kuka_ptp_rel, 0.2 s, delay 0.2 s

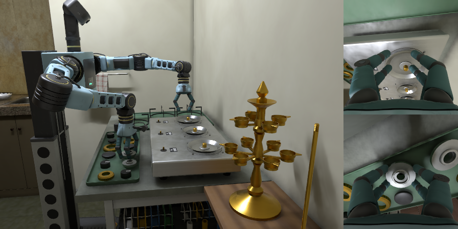R joints 53 80 -79 137 -113 77 -14, 312 -263 888, 0 0 -100, -30 -95 0, 47, tips 19 -32 131, 19 32 131, -19 31 131, -19 -31 131. L joints 91 19 -95 63 -78 79 41, 578 63 992, -1 -19 -98, 100 -4 0, 40, tips 19 28 131, 19 -28 131, -19 -28 131, -19 28 131. Torso joints 737. Base. Camera 450 -1253 1302, 5 97 -25, 100 -5 -2

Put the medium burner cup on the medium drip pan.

R: PTP_REL {A1 2.92, A2 1.09, A3 3.12, A4 1.07, A5 5.14, A6 3.32, A7 -1.04}
R: GRIP(32.0)
L: PTP_REL {A1 -0.01, A2 -0.03, A3 0.00, A4 -0.05, A5 0.00, A6 0.00, A7 -0.02}
L: GRIP(40.8)
